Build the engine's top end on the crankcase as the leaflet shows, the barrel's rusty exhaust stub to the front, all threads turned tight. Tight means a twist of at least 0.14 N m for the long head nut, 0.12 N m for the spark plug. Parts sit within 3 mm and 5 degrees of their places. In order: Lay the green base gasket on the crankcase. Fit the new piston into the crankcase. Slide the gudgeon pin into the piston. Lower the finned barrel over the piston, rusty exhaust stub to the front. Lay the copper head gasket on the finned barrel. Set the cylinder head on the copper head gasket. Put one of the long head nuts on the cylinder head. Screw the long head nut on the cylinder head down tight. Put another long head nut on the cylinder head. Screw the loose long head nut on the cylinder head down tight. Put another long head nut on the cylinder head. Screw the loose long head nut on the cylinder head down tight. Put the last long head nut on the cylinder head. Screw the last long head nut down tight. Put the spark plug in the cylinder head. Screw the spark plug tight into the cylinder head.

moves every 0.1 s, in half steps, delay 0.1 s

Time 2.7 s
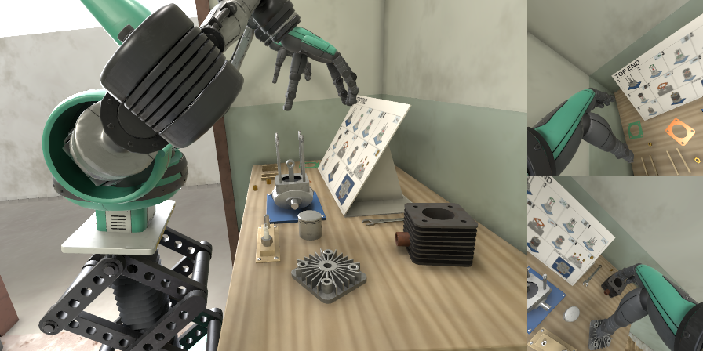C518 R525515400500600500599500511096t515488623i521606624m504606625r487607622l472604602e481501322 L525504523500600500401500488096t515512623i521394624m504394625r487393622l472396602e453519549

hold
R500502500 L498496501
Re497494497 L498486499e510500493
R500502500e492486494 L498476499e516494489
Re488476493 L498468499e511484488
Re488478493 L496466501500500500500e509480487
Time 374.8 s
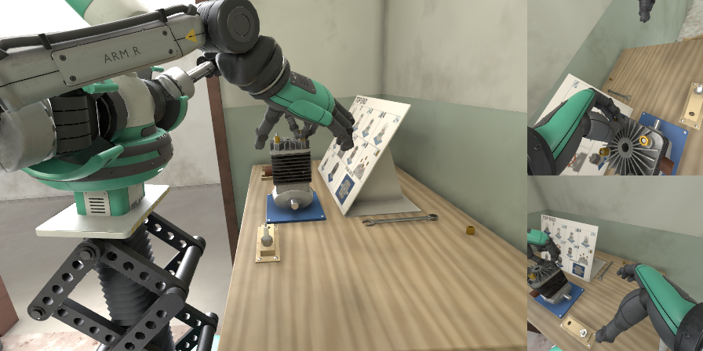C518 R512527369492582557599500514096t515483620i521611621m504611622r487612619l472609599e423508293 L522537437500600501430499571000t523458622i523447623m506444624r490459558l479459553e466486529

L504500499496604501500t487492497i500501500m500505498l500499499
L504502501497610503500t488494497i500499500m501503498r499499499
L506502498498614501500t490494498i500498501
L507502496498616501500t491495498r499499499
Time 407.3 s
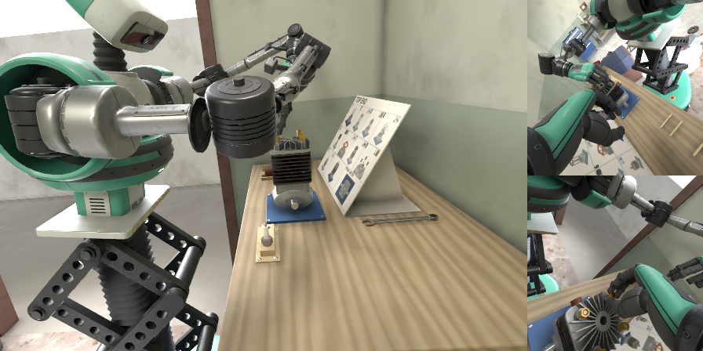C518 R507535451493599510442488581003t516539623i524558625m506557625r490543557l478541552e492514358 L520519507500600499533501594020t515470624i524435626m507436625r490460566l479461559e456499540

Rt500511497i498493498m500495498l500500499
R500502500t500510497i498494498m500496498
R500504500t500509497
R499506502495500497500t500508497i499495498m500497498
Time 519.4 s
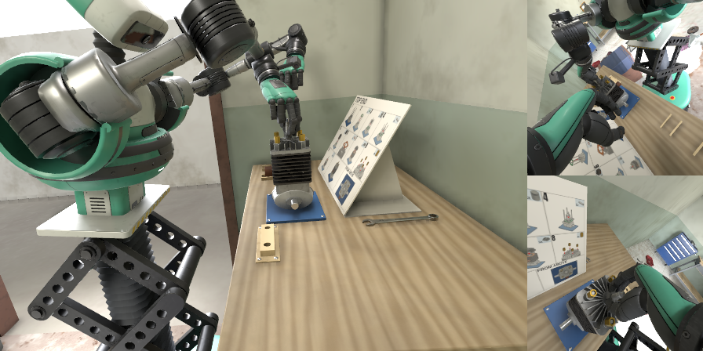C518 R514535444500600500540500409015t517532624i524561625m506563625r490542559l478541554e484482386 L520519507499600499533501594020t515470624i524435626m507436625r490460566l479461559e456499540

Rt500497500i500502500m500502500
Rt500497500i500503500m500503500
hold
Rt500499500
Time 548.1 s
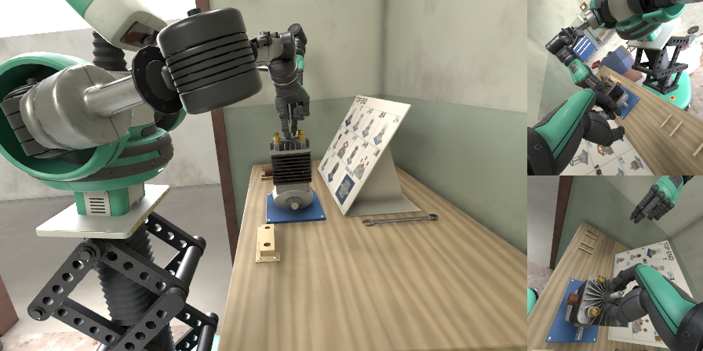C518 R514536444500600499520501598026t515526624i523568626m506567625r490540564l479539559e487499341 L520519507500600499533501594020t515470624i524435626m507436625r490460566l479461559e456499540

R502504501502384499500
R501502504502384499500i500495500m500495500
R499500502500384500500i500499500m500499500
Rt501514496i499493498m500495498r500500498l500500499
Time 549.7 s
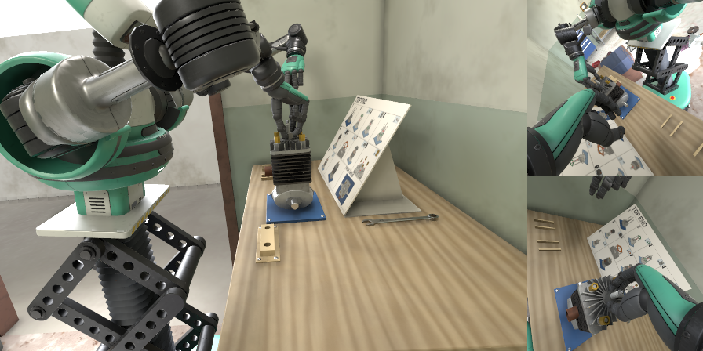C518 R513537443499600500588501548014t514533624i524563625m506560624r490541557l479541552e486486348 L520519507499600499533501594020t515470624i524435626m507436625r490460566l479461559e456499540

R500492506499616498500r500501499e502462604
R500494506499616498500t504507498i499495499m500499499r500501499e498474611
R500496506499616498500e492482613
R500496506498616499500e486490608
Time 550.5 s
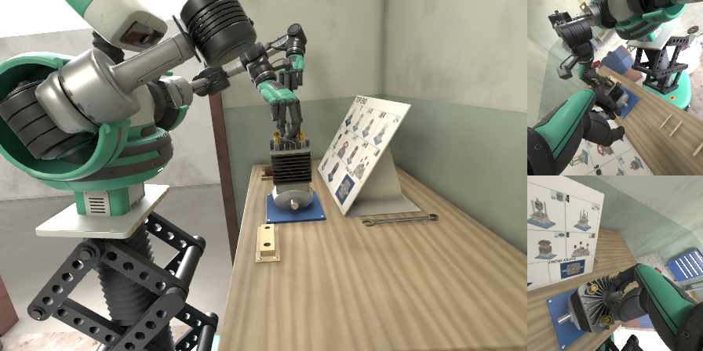C518 R513536445500600500545500411016t513532624i524562626m506563625r490542556l478542551e484482386 L520519507500600499533501594020t515470624i524435626m507436625r490460566l479461559e456499540

Rt500499500i500502500m500499499
R498498501t499498500i500503500m500500499
Rt500498500i500503500m500502500
Rt500497500i500503500m500503500
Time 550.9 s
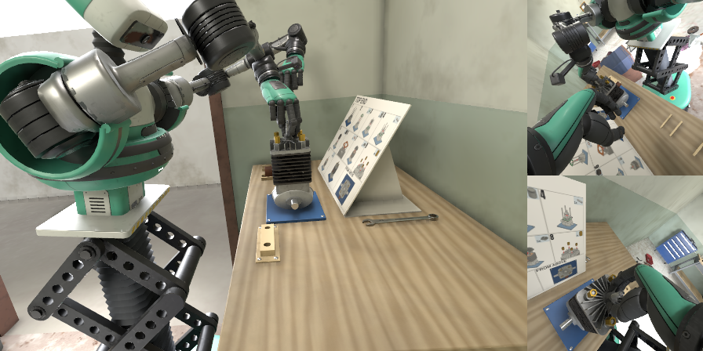C518 R513536444500600500540500408020t514529624i524565626m506564625r490542556l478542551e484482386 L520519507500600499533501594020t515470624i524435626m507436625r490460566l479461559e456499540

hold
Ri500502500r500500501
Rr500498503l500500503
Rt501499500r500498506l500499503
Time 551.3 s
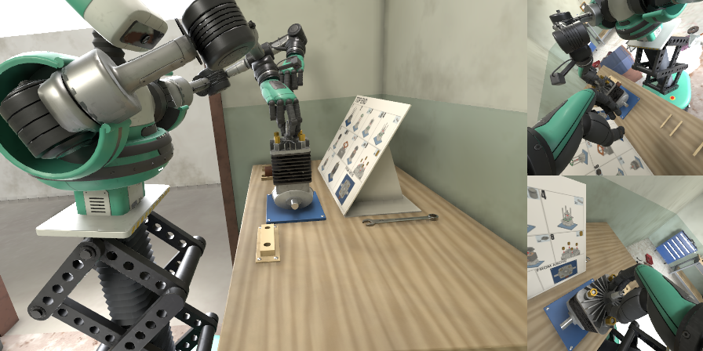C518 R513536445500600500540500409025t514527624i524568626m506567625r490542557l478542552e484482386 L520519507500600499533501594020t515470624i524435626m507436625r490460566l479461559e456499540

Rm500501500r500499504l501498506
Rl500499503
Rr500500502l500500503
Rl500500502
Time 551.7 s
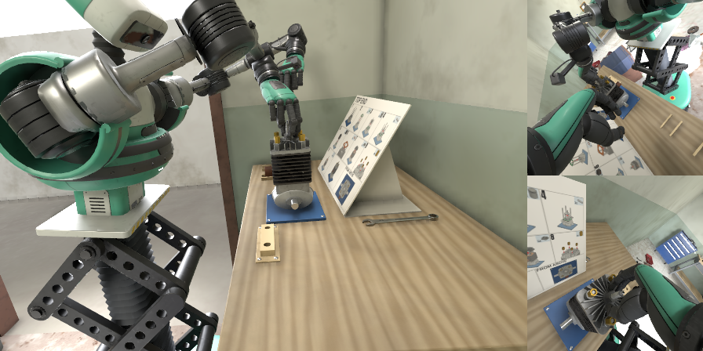C518 R513536445500600500540500409026t515526624i524568626m506567625r490540563l478540558e484482386 L520519507500600499533501594020t515470624i524435626m507436625r490460566l479461559e456499540

Rr500500502
Rr500500502
R500500500500490500500r500500502l500499501
R499498498500450500500r500500502e500480466
R499498498500408500500
R499496496499388498500l501500501
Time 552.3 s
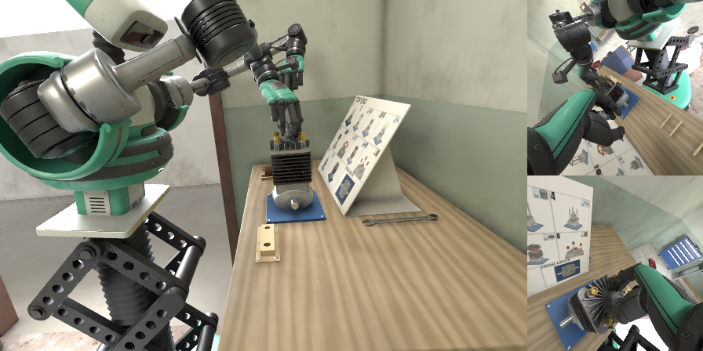C518 R514536445500600500561500421026t515526624i524568626m506567625r490540565l478539559e484479380 L520520507499600499533501594020t515470624i524435626m507436625r490460566l479461559e456499540

R499496496501384498500e506486400
R499498498502386499500
R499498498500386500500
R501500498500384500500e501534393
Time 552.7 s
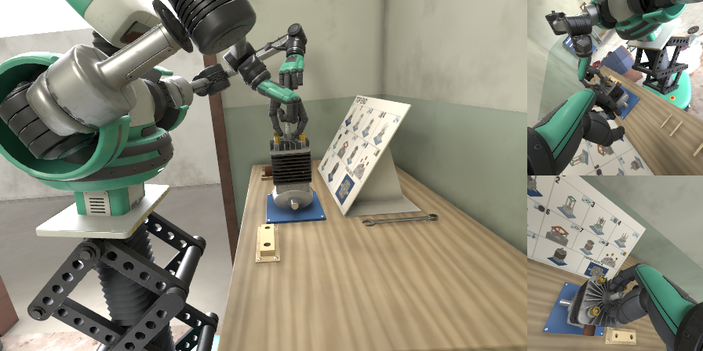C518 R513536444500600500598500482026t515526624i524568626m506567625r490540566l479539560e485478364 L520519507500600499533501594020t515470624i524435626m507436625r490460566l479461559e456499540

R501500498500386500500
R501500498502390499500e496548418
R501502498502394499500
R502502499502398499500
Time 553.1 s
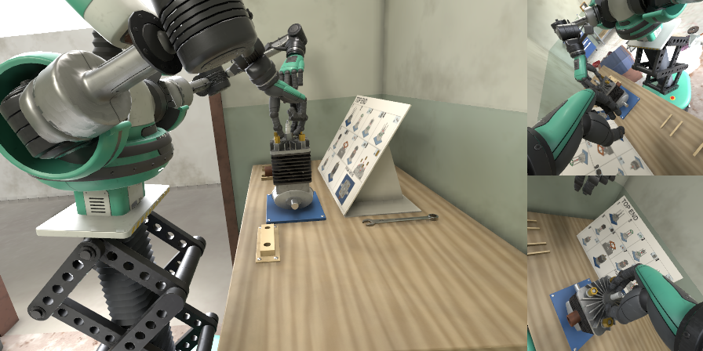C518 R513536444500600499574500567026t515526624i524568626m506567625r490540566l479539560e485489341 L520519507500600499533501594020t515470624i524435626m507436625r490460566l479461559e456499540

R504504499501400502500i500498500
R504502499501396502500t500505500i500494500m500496501e520580513
R504502501501390502500
R502504501500386500500m500495500
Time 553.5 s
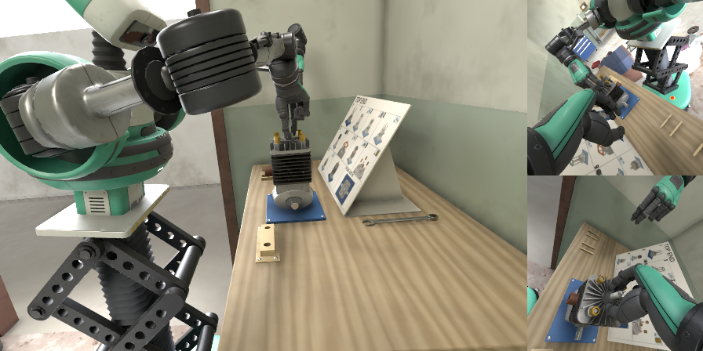C518 R514536444500600500518500598024t515527624i524566626m506567625r490540566l479539560e487500341 L520519507500600499533501594020t515470624i524435626m507436625r490460566l479461559e456499540

R501500502500386500500t500503499i499497499m500499499l500500499
R498500501500442500500t501510497i498492498m500496498r500500498l500500498
R498500499500530500500t502518494i498490497m500493497r500500497l500500497
R499498496499592498500t502522492i498490496m500492496r500500497l501500497e480470427
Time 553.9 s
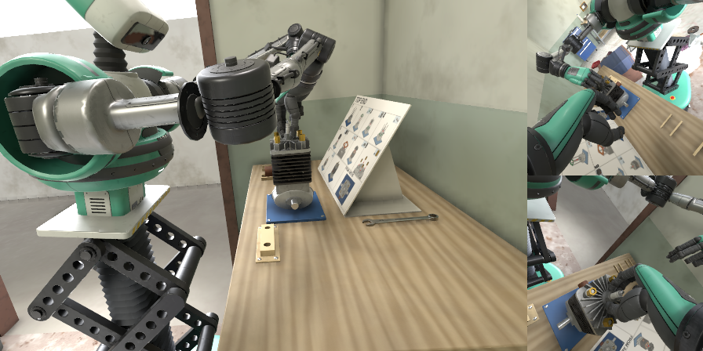C518 R514537444500600500455500590017t515530624i524562626m506562624r490540565l479539559e491508350 L520519507500600499533501594020t515470624i524435626m507436625r490460566l479461559e456499540

R499496498500610500500r500500497
R502496499502610499500t504518494i498491497m499491496r500500497l501501498
R502496501502608499500t506518494m499488495r500500497l500500498
R504494501500608500500t508518494r500500497l500500498
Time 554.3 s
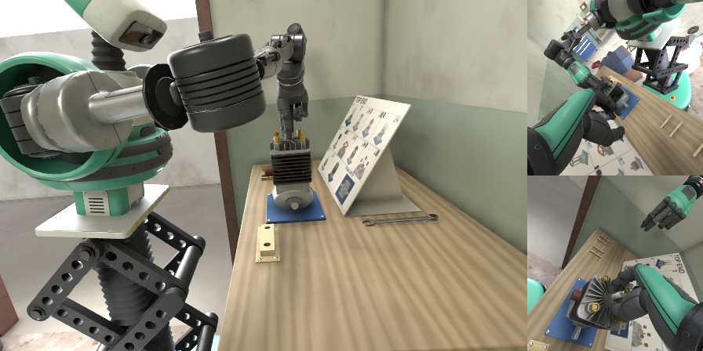C518 R513537444499600499520501598014t511534623i524561625m507564625r490540561l479539556e487501341 L519519507500600499533501594020t515470624i524435626m507436625r490460566l479461559e456499540

R499494502500610500500i498489497m500492497l500500498e493432527
R495494504499612498500t509515495i498490497m500495499r500501497l500501498
R495494504499614498500t511513496i498492498m499496499l500501498
R497494503499616498500t514511498i498494499m499496499e503450593
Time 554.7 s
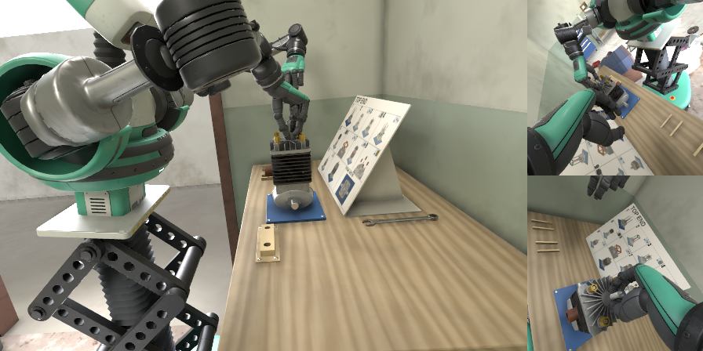C518 R514537444499600500589501546011t507534622i524560625m507560624r490541558l479540553e487487349 L520519507499600499533501594020t515470624i524435626m507436625r490460566l479461559e456499540

R497494503498616499500t515507499i499495499m499497499r499501499l500501499e496448612
R494494508498616501500t509504500m500500501l500501499e491458617
R496496514498616501500t509501501m501502502r500502499e491480616
R496496516498618501500t509500501i499496499r500501501l500500501e491502611 L498502507500500500500
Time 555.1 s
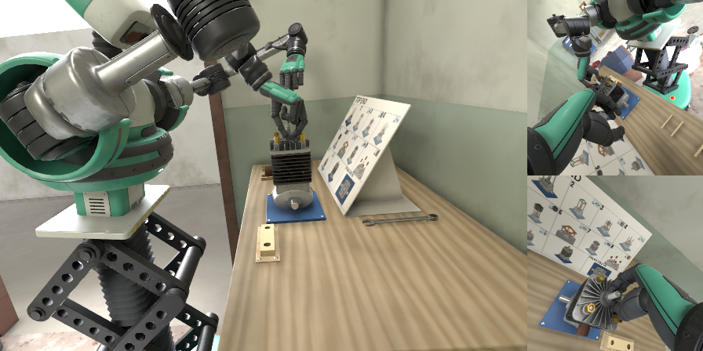C518 R514536443499600501594501465008t505536622i524561626m506557624r490542556l478541551e486479370 L520519506500600500533500594020t515470624i524435626m507436625r490460566l479461559e456499539

R498500509496618501500t508501500i499497499m500501500r500500502l501499502e491518603
R500500506498602501500t506502500i499497499e488516585
R499500504498560501500t499502500i500499500m500497499r500500499l500500499
Rt496501499i500501500m500497499
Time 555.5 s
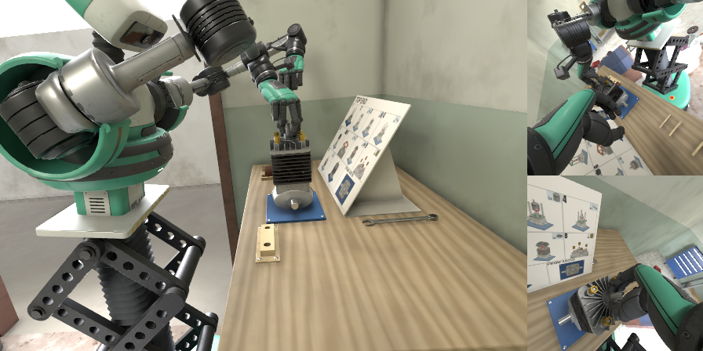C518 R514536444500600501549501413015t511532624i524562626m506563626r490542558l479541553e484481384 L520520507499600500533500594020t515470624i524435626m507436625r490460566l479461559e456499540

R498500499498504501500t497500499m500498499
Rt498499500i500502500m500499499
R499500502500500500500t499498500i500503500m500501499
Rt502495500i500506499m500505499r500499502l500500501
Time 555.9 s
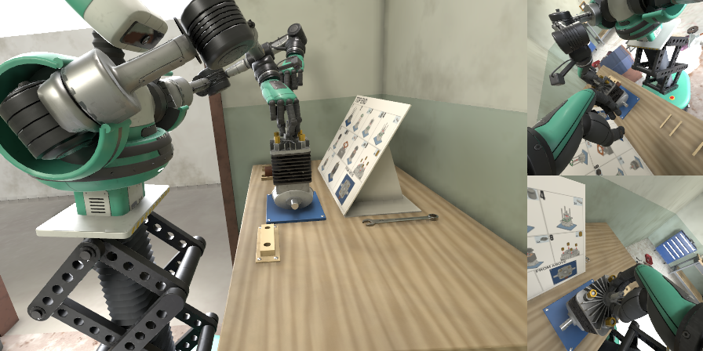C518 R514536444500600500540500408017t507531623i525563626m506563625r490542557l478541551e484482387 L520519507500600500533500594020t515470624i524435626m507436625r490460566l479461559e456499540

Rt505495501m500505500l500500503
Rt506496501i499502500m500505500r500499506l501499503
Rt505499500m500501500r500499504l501498505
Rt504500500m500499500l500499503
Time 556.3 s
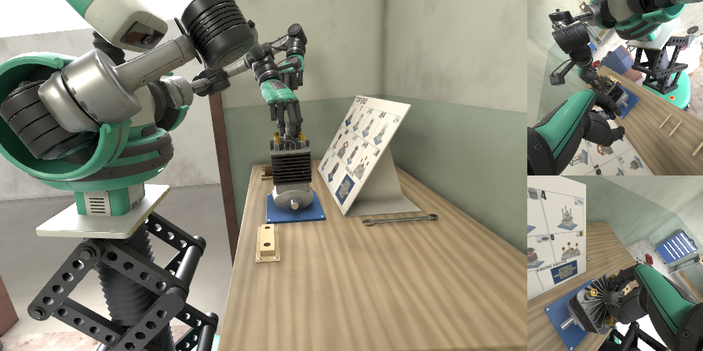C518 R514536445500600500540500408027t511526624i524568625m506568625r490541560l478541554e484482387 L520519507499600500533500594020t515470624i524435626m507436625r490460566l479461559e456499540

Rr500500502l500500503
Rr500500502
Rr500500502l501500502
Rr500500502
Rr500500502
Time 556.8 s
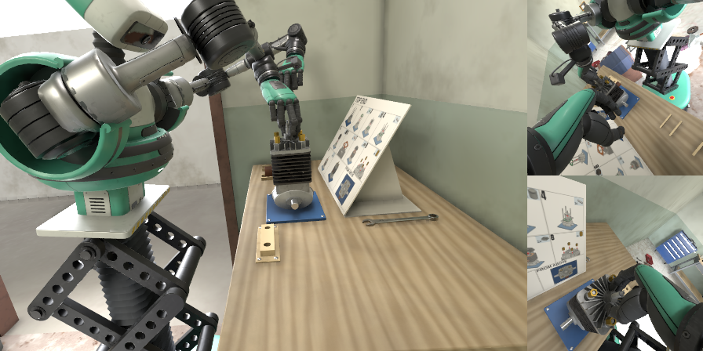C518 R514536445500600500540500408026t515526624i524568626m506567625r490540565l479540559e484482387 L520519507499600500533500594020t515470624i524435626m507436625r490460566l479461559e456499540

hold
R499500498500488500500
R499498498500452500500
R499498498500418500500
R499496498500402500500e504476424
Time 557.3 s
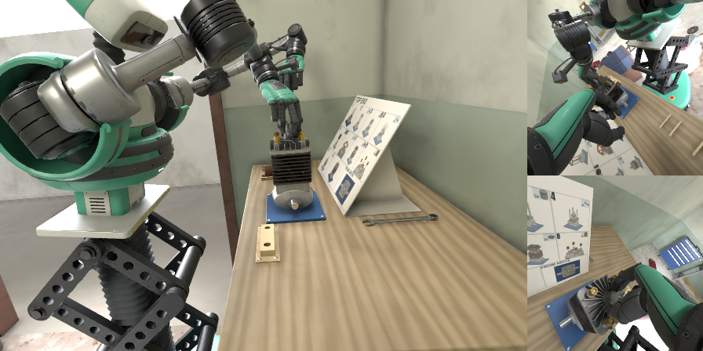C518 R514536445500600500553500415026t515526624i524568626m506567625r490540566l479540559e484481384 L520519507499600500533501594020t515470624i524435626m507436625r490460566l479461559e456499540

R499498498500398500500
R499498498499398498500
R499498498502400499500e504508407
R499498498502400499500
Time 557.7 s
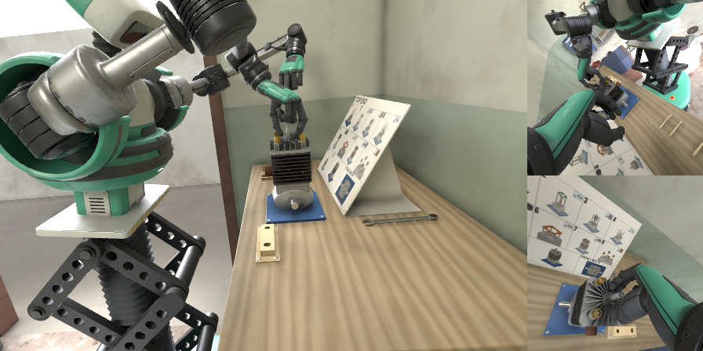C518 R513536444500600500598500481026t515526624i524568626m506567625r490540566l479540559e485479362 L520519507499600500533501594020t515470624i524435626m507436625r490460566l479461559e456499540

R499500496500400500500t500503500i500495499m500497500
R501502496500400500500t500504500i500493499m500496500e498538417
R501500498502412499500t500504500i500494500m500496500
R502500499502448499500t500504500i500501500m500496500
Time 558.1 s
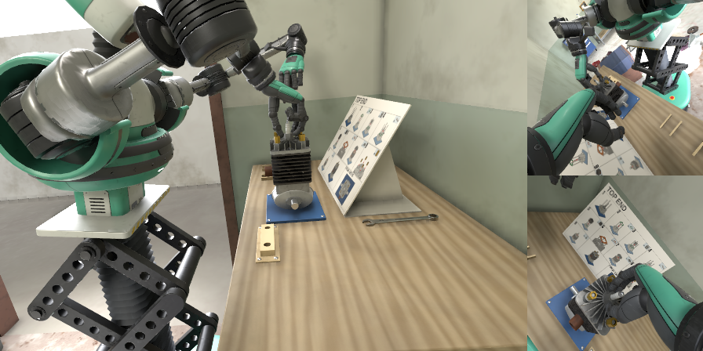C518 R513536444500600499590500543021t515529624i524564625m506565625r490540566l479540559e485484348 L520519507500600500533501594020t515470624i524435626m507436625r490460566l479461559e456499540

Rt500502500i500499500m500499500
Rt501514495i499493497m500495497r500500498l500500499
R500500500501514502500t501520493i499490497m500493496r500500497l500500497
R500500500501550502500t501518494
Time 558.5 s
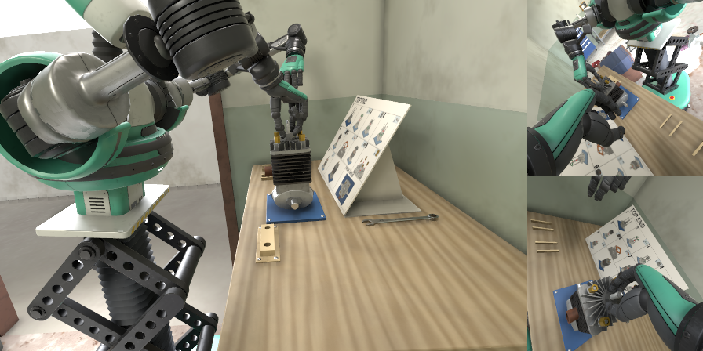C518 R513536444500600500578500562015t516531624i524561625m506562624r490540565l479540558e485487344 L520519507500600500533500594020t515470624i524435626m507436625r490460566l479461559e456499540

R501498502500582500500t502520493i498491497m499492497r500500497l501501498e501458565
R501498502500598500500t504523491i498490496m499489495r500500497l501501498
R502498499498602501500t506526489i498490496m499487494l501501498
R501498498498604501500t510529488i498489496m499483493r500500497l500500498e498476597
